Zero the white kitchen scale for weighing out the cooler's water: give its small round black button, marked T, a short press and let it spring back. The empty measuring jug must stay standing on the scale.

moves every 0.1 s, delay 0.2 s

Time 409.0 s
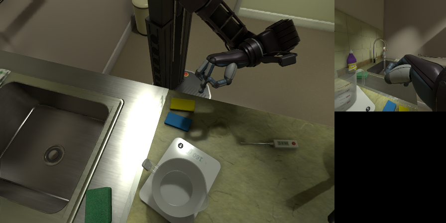C564 R528587309456566439411462523000t524543571i514546606m505538568r491534561l480533558e577617376

R499504499502500499500t499500498l500500498
R496510494505500498500t499500498
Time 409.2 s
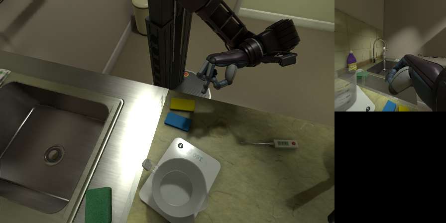C564 R528587309456566439411462523000t519538570i514541605m505537565r491534556l481532552e577617376

R491520486509500496500
R486529479512499495500t499500499
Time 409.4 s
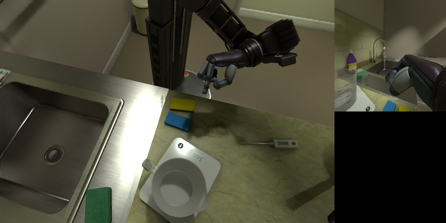C564 R528588308456567440410462523000t519537569i514540605m505536562r491534556l481532551e577617376

R482536473514499495500
R481541470515499494500
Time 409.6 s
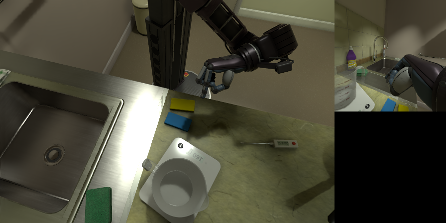C564 R526592305458572445409463520000t518537568i514540605m505536562r491534556l481532550e576617373

R481541470515499494500e490496476
R483538473514499494500e491494477
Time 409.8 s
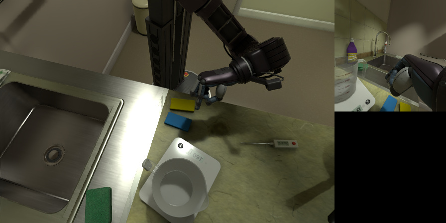C564 R523600300461579452408464516000t518537568i514540605m505536562r491534556l481532550e574617368

R486530478512499495500e491494479
R489523484510499496500e492494483
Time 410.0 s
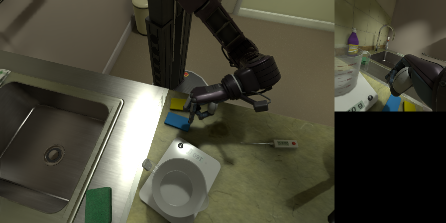C564 R519608294465585461407467512000t518537568i514540605m505536562r491534556l481532550e572616364

R493513491506499497500e495496489
hold
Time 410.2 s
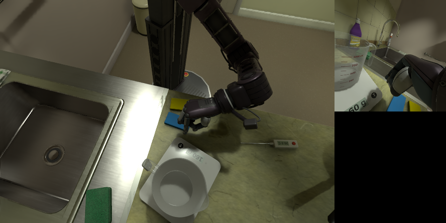C564 R516614290467589467405469509000t518537568i514540605m505536562r491534556l481532550e570615360

R500500501
R500499502500500500500
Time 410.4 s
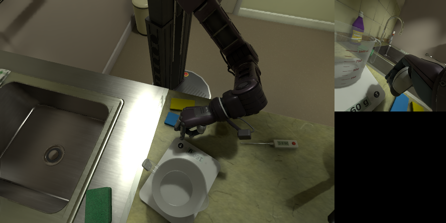C564 R515617288469591471405470507000t518537568i514540605m505536562r491534556l481532550e570614359

hold
R500501501
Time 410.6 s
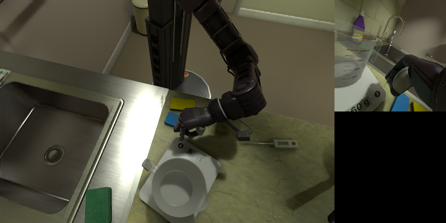C564 R515617288470591471405470507000t518537568i514540605m505536562r491534556l481532550e570614359

R499507502
R498514503
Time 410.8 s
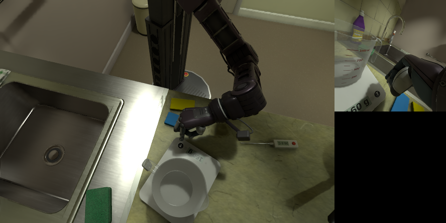C564 R515617288469591471405470507000t518537568i514540605m505536562r491534556l481532550e570614359

R498522503e492515506
R498527502e489518507
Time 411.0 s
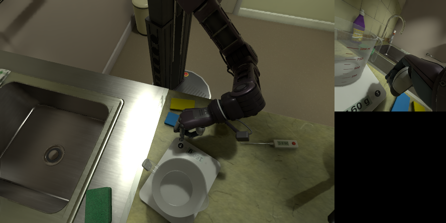C564 R515620288469591471405470507000t518537568i514540605m505536562r491534556l481532550e569616360

R498528502e489517507
R499525502e491514507
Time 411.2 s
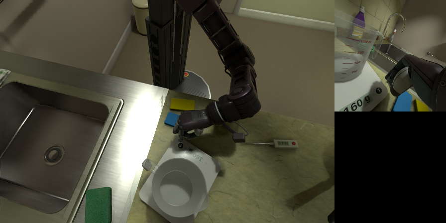C564 R515625289469591471405470507000t518537568i514540605m505536562r491534556l481532550e567619361

R500519502
R500514501
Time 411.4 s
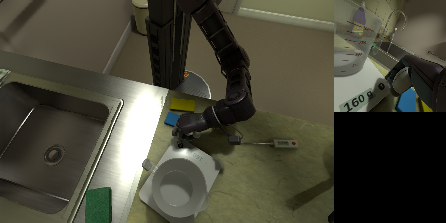C564 R514630289469591471405470507000t518537568i514540605m505536562r491534556l481532550e565622363

R500511501
R500509501
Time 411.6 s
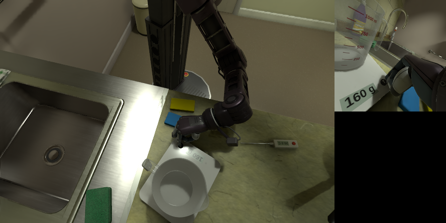C564 R514633289469591471405470507000t518537568i514540605m505536562r491534556l481532550e565624364

R501509501e495506502
R501510501
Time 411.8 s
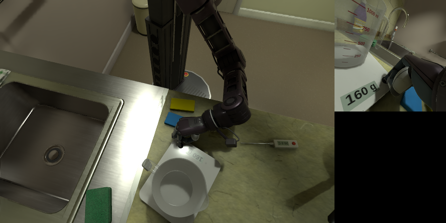C564 R514634289469590470405470507000t518537568i514540604m505536562r491534556l481532550e564624364

R500510501
hold
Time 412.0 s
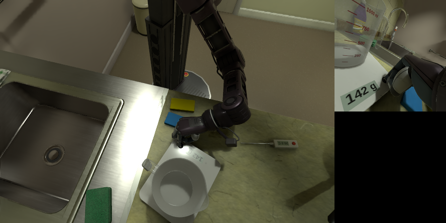C564 R514634289469590470405470508000t518537568i515540605m505536562r491534556l481532550e563625364

Ri500501500
hold
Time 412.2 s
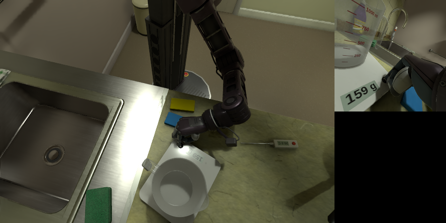C564 R514634289469590469405470508000t518537568i515540604m505536562r491534556l481532550e563625364

Ri499502501
R500505500i499501500
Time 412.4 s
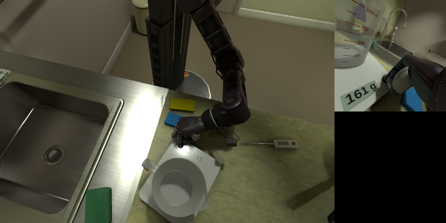C564 R514634289469590470405470508000t518537568i515539604m505536562r491534556l481532550e563625364

R500497500
R500487501i499502500
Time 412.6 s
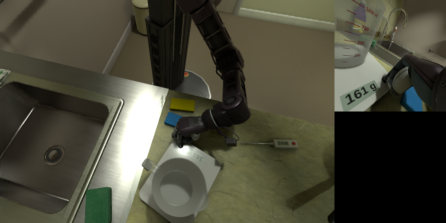C564 R514634289469590470405470508000t518537568i515540604m505536562r491534556l481532550e563625364

R501477503i500502501e510487495
R502467508i500501500e514483497
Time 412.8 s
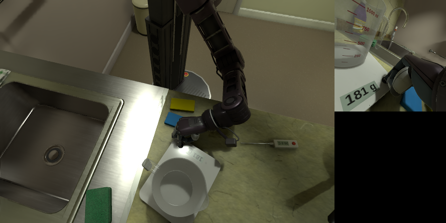C564 R514633289469591471405470507000t518537568i515539604m505536562r491534556l481532550e564624363

R502460515i500502501e517480499
R502458521i500501500e518481502
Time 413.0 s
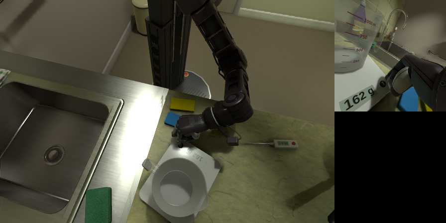C564 R514627290470591471405470507000t518537568i515540604m505536562r491534556l481532550e567621363

R502461525e518483505
R502469524e515487506
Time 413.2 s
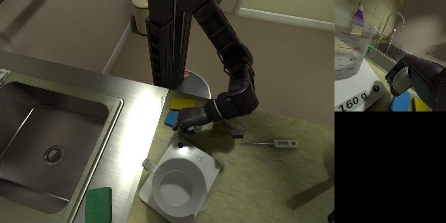C564 R515619293470591471405471507000t518537568i515541605m505536562r491534556l481532550e570617363

R502477520i500498500
R501487514
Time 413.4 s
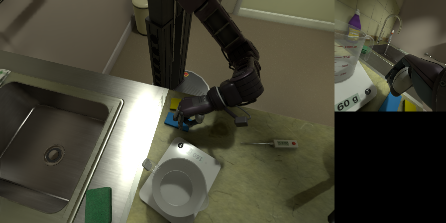C564 R515612298470591470405471507000t518537568i515541604m505536562r491534556l481532550e574614364

R500494507
Ri500501500
